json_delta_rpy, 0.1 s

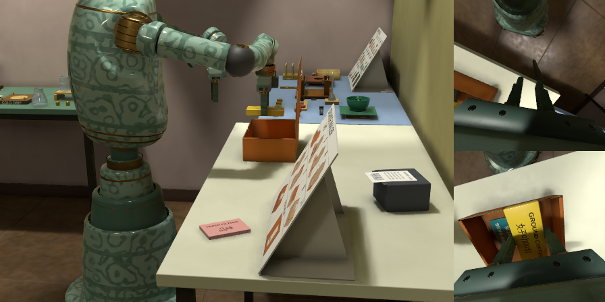R 481 -58 131, -1 0 -100, 25 97 0, 55. L 330 135 138, -1 0 -100, -1 100 0, 26. Base. Camera 143 -2059 610, 10 95 -29, 99 -11 -2

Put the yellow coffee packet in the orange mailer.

{"right": {"position": {"x": 9.5, "y": 2.9, "z": -16.1}, "grip": 0.49}}
